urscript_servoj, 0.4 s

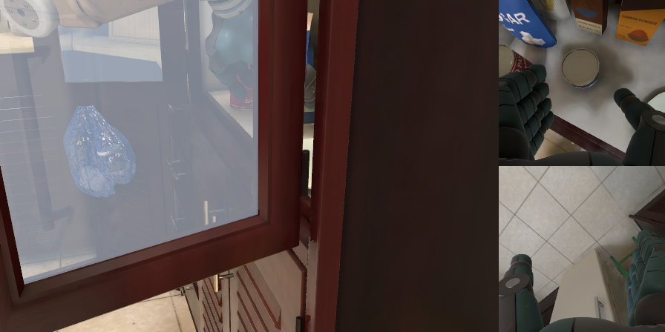R joints 51 12 50 14 -99 -84, 663 -241 967, 0 0 -100, 0 100 0, 156, tips 0 -96 181, 43 93 184, 14 93 184, -14 93 184, -43 93 184. L joints 17 26 90 -15 -100 152, 512 553 977, 9 66 -75, 93 -33 -17, 103, tips 0 66 181, 43 -63 184, 14 -63 184, -14 -63 184, -43 -63 184. Torso joints 666. Camera 861 -215 1172, -43 82 -38, 89 46 0
servoj([0.8835, 0.2144, 0.8692, 0.2470, -1.7228, -1.4631]) # right
rq_move(0) # right
set_thumb([0.000, -0.096, 0.181]) # right
set_index([0.043, 0.093, 0.184]) # right
set_middle([0.014, 0.093, 0.184]) # right
set_ring([-0.014, 0.093, 0.184]) # right
set_little([-0.043, 0.093, 0.184]) # right
servoj([0.2965, 0.4610, 1.5718, -0.2663, -1.7420, 2.6585]) # left
rq_move(87) # left
set_thumb([0.000, 0.066, 0.181]) # left
set_index([0.043, -0.063, 0.184]) # left
set_middle([0.014, -0.063, 0.184]) # left
set_ring([-0.014, -0.063, 0.184]) # left
set_little([-0.043, -0.063, 0.184]) # left
set_torso([0.666])

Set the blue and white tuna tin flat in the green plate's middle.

servoj([0.8810, 0.2157, 0.8735, 0.2481, -1.7254, -1.4633]) # right
servoj([0.3275, 0.4942, 1.4732, -0.2235, -1.7033, 2.6942]) # left
rq_move(85) # left
set_index([0.043, -0.064, 0.184]) # left
set_middle([0.014, -0.064, 0.184]) # left
set_ring([-0.014, -0.064, 0.184]) # left
set_little([-0.043, -0.064, 0.184]) # left
